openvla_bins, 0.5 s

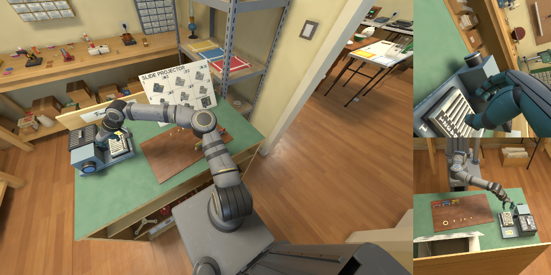R -437 22 635, -17 36 92, -86 40 -31, 36, tips 12 15 105, 20 62 105, 5 65 105. Base. Camera 640, 0 -62 -79

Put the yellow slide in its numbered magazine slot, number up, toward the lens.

129 128 128 128 129 129 43 129 136 126 127 123 127 128 122 126 128 128 128
